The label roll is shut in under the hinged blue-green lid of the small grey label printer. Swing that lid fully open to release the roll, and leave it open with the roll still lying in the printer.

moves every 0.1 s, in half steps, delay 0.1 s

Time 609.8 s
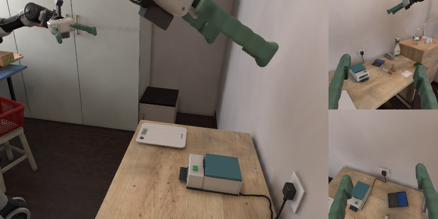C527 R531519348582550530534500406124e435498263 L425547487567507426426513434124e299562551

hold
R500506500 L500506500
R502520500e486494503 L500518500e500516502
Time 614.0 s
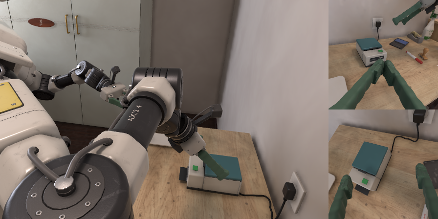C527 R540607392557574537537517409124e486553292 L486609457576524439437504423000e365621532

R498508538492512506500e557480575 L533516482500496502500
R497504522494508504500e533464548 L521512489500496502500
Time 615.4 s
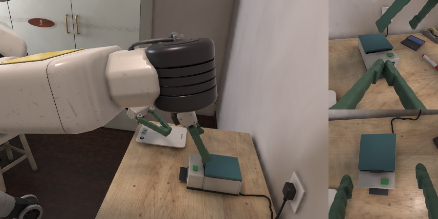C527 R541616417548588505501505400124e509529346 L516623443578533447443501418000e388618512

R514562535495520516500e499488588 L566530462502492506500
R515550519499512512500e499498550 L548524473502494504500
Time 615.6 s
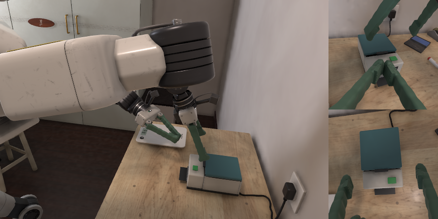C527 R542622423543590498491502400124e510526358 L524626438578535449445500416000e394615506

R510530507500506506500e501506518 L529514484502496502500
Re500504506 L512506493
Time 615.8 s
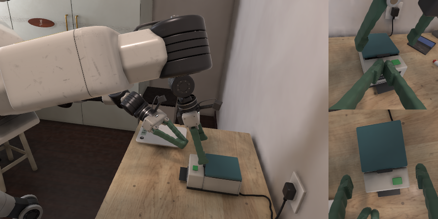C527 R544627425538592494486500401124e509525365 L530629435579537451447500415000e399613501

R500502500
hold
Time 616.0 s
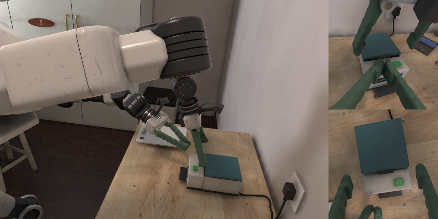C527 R544629425537593494485499401124e509526366 L531630434579537451447500415000e400612500

hold
R504516496 L514508491
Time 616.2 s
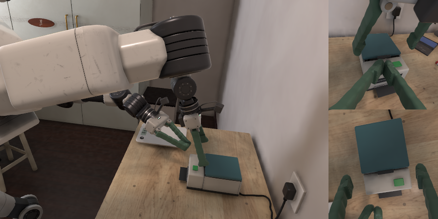C527 R544629425537593494485500401124e509526366 L531630434579537451448500415000e400612500

R506530492500498500500 L523516481
R510536491 L527520476e523478477
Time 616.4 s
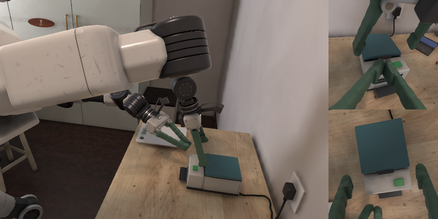C527 R544630425537593494485500401124e510526366 L532630434579537451448500415000e401612499

R512532493 L523524481500498502500e521476485
R508528498 L515524489
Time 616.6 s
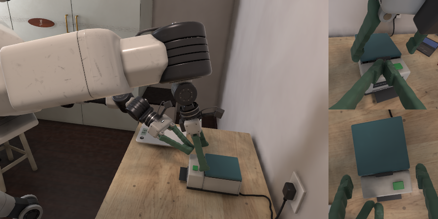C527 R545634424537593494486500401124e510529365 L535633431579537451448500415000e403609496

R508522498 L506524496
R508518500 L502522498
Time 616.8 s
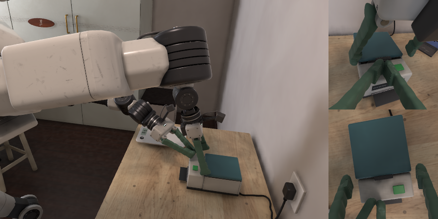C527 R546637424537593494486500401124e511531366 L537635429579538452448500414000e405608495

R506518500 L500520498
R504512500 L500514500
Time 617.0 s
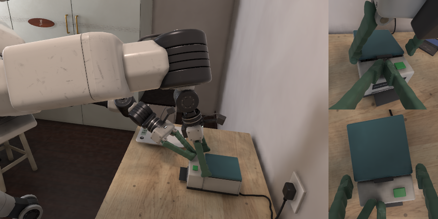C527 R547639424537593494485500401124e511532366 L537637429579538452448499414000e405608494

hold
hold
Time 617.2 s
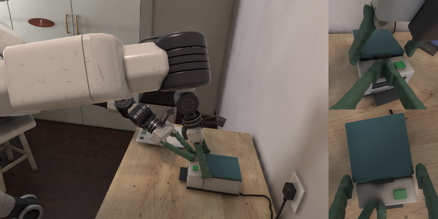C527 R547640424537593494486500401124e511533366 L537638429579537452448500414000e405608494

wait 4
R502502500502500500460
R502502500502500500460
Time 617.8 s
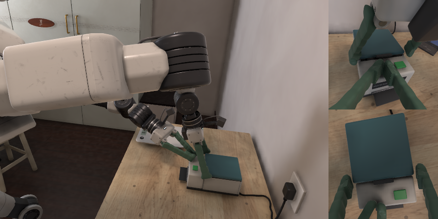C527 R547641424537593494486500401124e511533366 L537638429580537452448500414000e405608494

R502500500500500500460
hold
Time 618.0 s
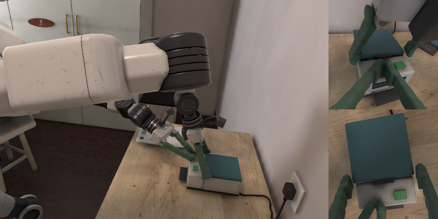C527 R548641423537593495486501401123e511533365 L537638429580537452448500414000e405608494

R502500500500500500490
R502500500500500500490
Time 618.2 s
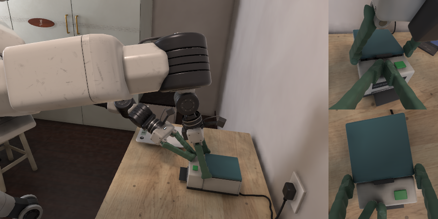C527 R548641424537593495486501401119e511533365 L537638429580537452448500414000e405608494

R502496500500500500490
R502486500
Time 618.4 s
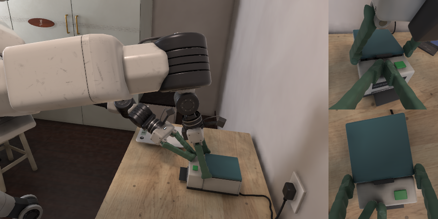C527 R548641424537593495486501401119e511533365 L537638429580537452448500414000e405608494

R504474500
R504460500
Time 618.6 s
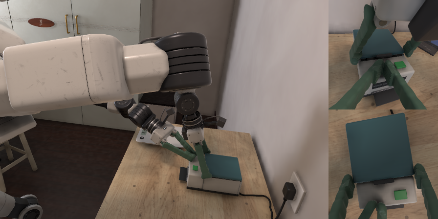C527 R548640424537593495486501401119e511533365 L537638429579537452448500414000e405608494

R508448498
R514448497
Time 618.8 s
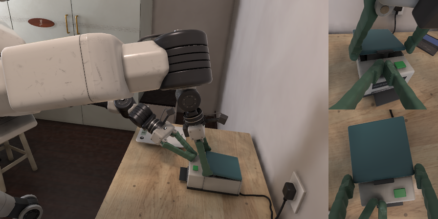C527 R548636424536593495486501401119e511531364 L538638429580537452448500414000e405608494

R522442497498500496500
R530438494498500492500e490462501
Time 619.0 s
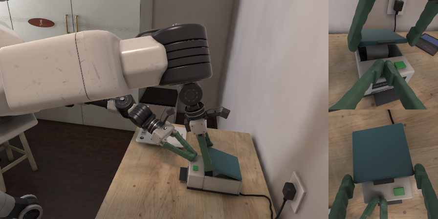C527 R549631423536593495486501401119e510528363 L538638429580537452448500414000e405608494

R538440494497500486500
R544444491497500480500
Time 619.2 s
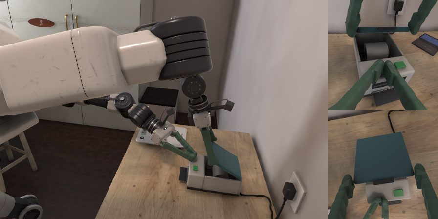C527 R552624423538592495486500401119e509524363 L538638429580537452448500414000e405608494

R548450491497500476500
R550456491496500474500
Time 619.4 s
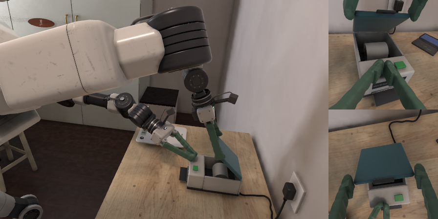C527 R558617422546589494486500401119e508520363 L538638429580537452448500414000e405608494

R552462491494500472500
R554468491494500472500
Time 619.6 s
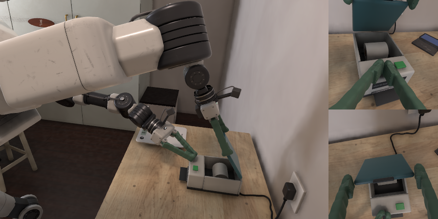C527 R562614422551586493486500401119e508520363 L538638429580537452448500414000e405608494

R558476491494500474500
R559482488497500476500
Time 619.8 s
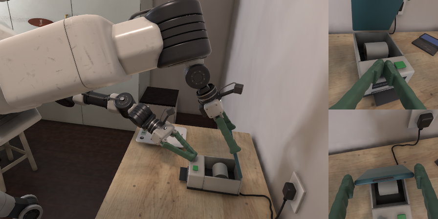C527 R567610421559581492486500401119e508519363 L538638429580537452448500414000e405608494

R556488491497500480500
R546494491497500486500
